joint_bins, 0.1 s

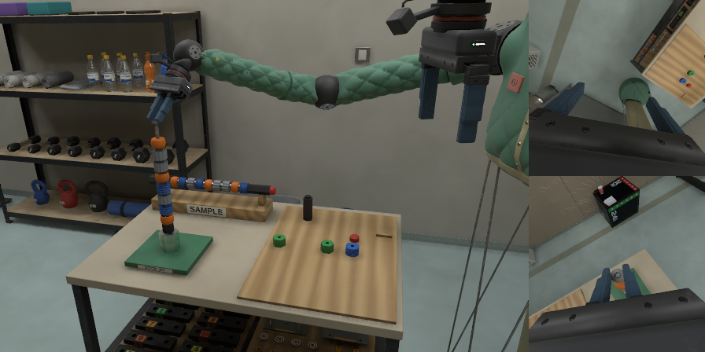R joints 69 29 -47 68 -103 69 -24, 1078 -177 1213, 45 54 -71, 77 -64 0, 21. L joints 142 76 -123 123 108 -98 44, 574 445 1343, 0 0 -100, 0 -100 0, 110. Torso joints 812. Base. Camera 861 1014 1503, -6 -93 -37, -100 7 -2

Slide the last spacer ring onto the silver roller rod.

127 128 128 128 128 127 128 28 128 128 128 128 128 128 128 255 128 128 128 128
